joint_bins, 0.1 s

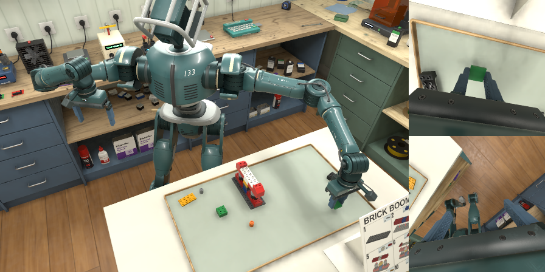R joints 98 57 -64 120 -69 115 -111, 345 -234 286, 0 0 -100, 0 -100 0, 110. L joints 97 82 -111 66 -83 77 16, 388 641 57, 1 1 -100, 54 -84 0, 31. Torso joints 381. Base. Camera 1065 306 958, -71 -15 -68, -18 98 -2

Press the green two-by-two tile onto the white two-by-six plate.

128 128 128 128 128 128 128 255 132 135 133 152 121 135 146 50 128 128 128 128
